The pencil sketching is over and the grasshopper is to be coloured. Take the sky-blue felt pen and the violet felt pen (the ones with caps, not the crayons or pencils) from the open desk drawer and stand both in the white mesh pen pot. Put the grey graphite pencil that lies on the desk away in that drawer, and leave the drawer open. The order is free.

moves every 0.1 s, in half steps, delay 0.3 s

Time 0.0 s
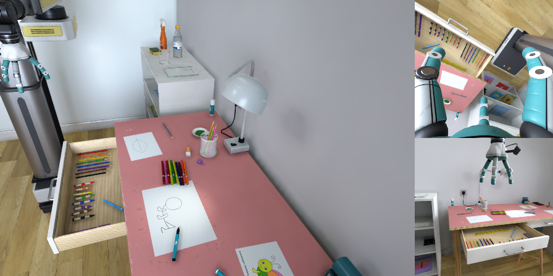C534 R328607485500600500464500593142t500418647i571541647m429541647e322546509

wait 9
R503500497
R518500484500492500500t500504500i497498500m503498500
R537500465498484501500t500507500i494496500m506496500
R561500442496476499500t500510500i491495500m509495500
R577500426496470499500t500510500i491495500m509495500
R585500419496466499500t500509500i491495500m509495500
R585500418496468501500t500507500i491495500m509495500
R585500419496468499500t500505500i491495500m509495500
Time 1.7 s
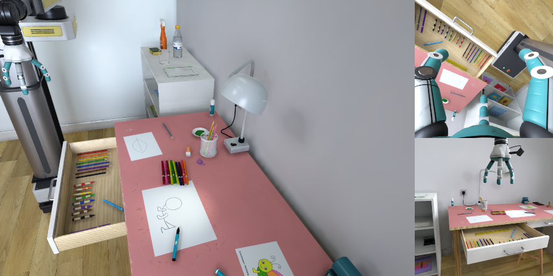C534 R337607477500600499453501588130t500427647i563536647m437536647e331546500

R585500419496468499500t500505500i491495500m509495500
R585500419496468499500t500506500i491495500m509495500
R585500418496470499500t500507500i491495500m509495500
R585500418496472499500t500508500i490494500m510494500
R585500418494472500500t500508500i490494498m510494498
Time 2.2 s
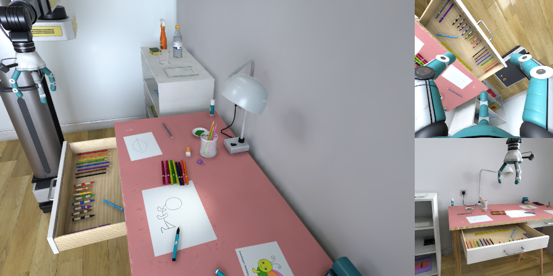C534 R359607457501600496430504572103t500437647i550529647m450529647e351546480

R587498419494470500500t500508500i490494494m510494494
R585498419496470501500t500508500i490494490m510494490
R587498419496472501500t500508500i491495488m509495488
R586500417494472500500t500509496i491495491m509495491
R586500417494472500500t500510492i491495495m509495495
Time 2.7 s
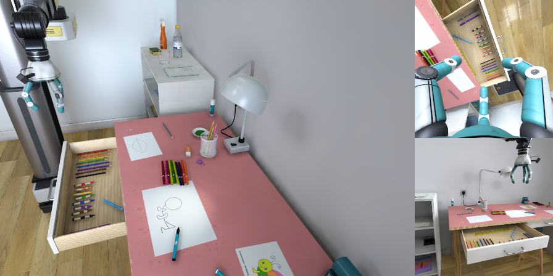C534 R381607436502600492414506551072t500449647i535520644m465520644e370546461

R585498419494472500500t500511488i491495498m509495498
R580498423496476501500t500511489i495497499m505497499
R572498430496478501500t500510493i495497500m505497500
R558498445496482501500t500508497
R542498461496486499500t500506499i498499500m502499500
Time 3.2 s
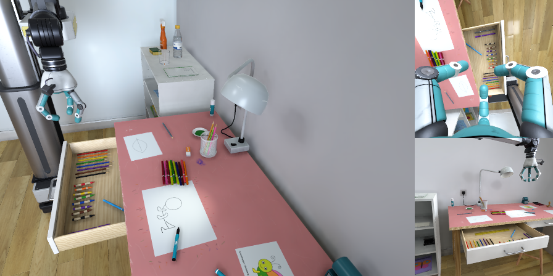C534 R403607416504599489404507529041t500465638i522513633m478513633e390546443

R523498480t500505500
Rt500505500
R500500500500500500500t500504499i498499499m502499499
Rt500504498i495497497m505497497
Rt500499500i499500500m501500500
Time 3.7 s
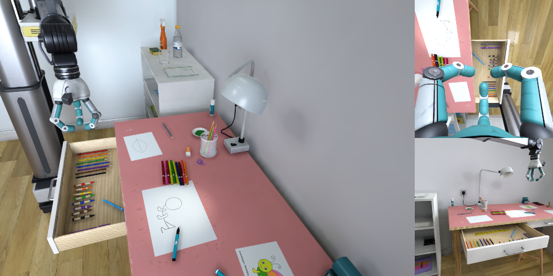C534 R415607405505599487402507517029t500476633i518511633m482511633e398546435

Rt500500501i501501501m499501501
hold
hold
hold
R500506500e499506498
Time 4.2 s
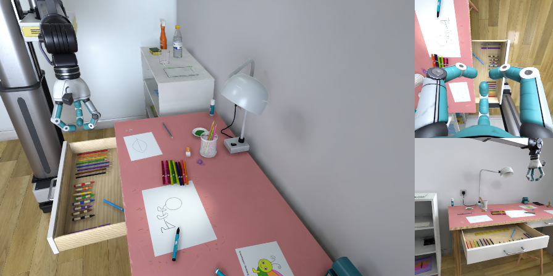C534 R414607406505599487402507517025t500478633i517510632m483510632e398546435

R500514500e499514498
R500524500e499524498
R500532500e499532498
R500540500e499540498
R500548500e499544498
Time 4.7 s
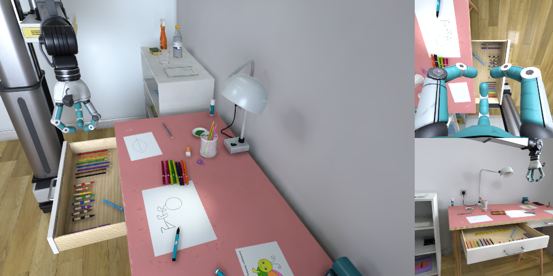C534 R414609405505599487402507517026t500479633i518511633m482511633e398548435

R500554500e501548497
R500560500e501548496
R500562500e501548496
R500562500e501548497
R500560500e500548500
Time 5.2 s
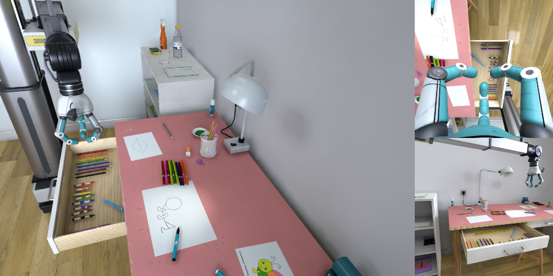C534 R414621405504599487402507517026t500479633i518511633m482511633e398560435

R500562500e500548500
R500562500e500548500
R500560500e500548500
R500560500e500548500
R501560502e500548500
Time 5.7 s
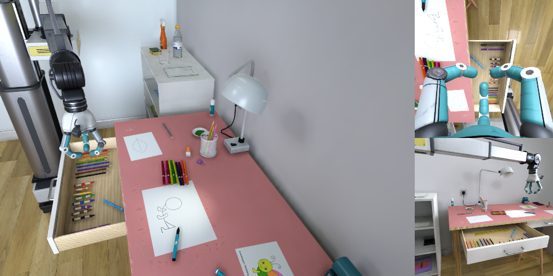C534 R414633405504599488402506517026t500479633i518511633m482511633e398572434

R501562502e500548500
R500562500e499548498
R500562500e499548498
R500560500e500548500
R500560500e500548500
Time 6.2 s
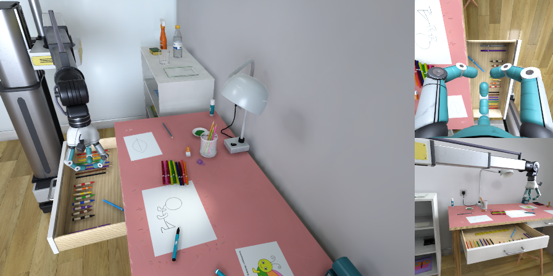C534 R414646405504599488402506517026t500479633i518511633m482511633e398585434

R500560500e499548498
R500560500e499548498
R500562500e499548498
R500560500e499548498
R500560500e500548500
